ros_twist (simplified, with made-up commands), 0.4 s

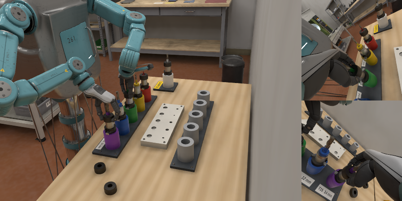R 324 -196 149, 0 0 -100, 100 -4 0, 31, tips 5 25 124, 26 70 126, 7 71 125. L 323 4 150, 0 1 -100, 69 -72 0, 33, tips 14 -22 124, 24 -71 125, 6 -70 125. Base. Camera 805 -1007 702, -31 83 -47, 95 32 -6

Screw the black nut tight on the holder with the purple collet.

right_twist: {linear: {x: 0.000, y: 0.001, z: -0.002}, angular: {x: -0.01, y: -0.01, z: -0.36}}
right_gripper: {position: 0.015}
right_thumb: {thumb_x: 0.000, thumb_y: 0.000, thumb_z: 0.000}
right_index: {index_x: 0.000, index_y: 0.000, index_z: 0.000}
right_middle: {middle_x: 0.000, middle_y: 0.000, middle_z: 0.000}
left_twist: {linear: {x: 0.000, y: 0.000, z: 0.000}, angular: {x: 0.00, y: 0.00, z: 0.00}}
left_gripper: {position: 0.018}
left_thumb: {thumb_x: 0.000, thumb_y: 0.000, thumb_z: 0.000}
left_index: {index_x: 0.000, index_y: 0.000, index_z: 0.000}
left_middle: {middle_x: 0.000, middle_y: 0.000, middle_z: 0.000}
cmd_vel: {linear: {x: 0.000, y: 0.000}, angular: {z: 0.000}}
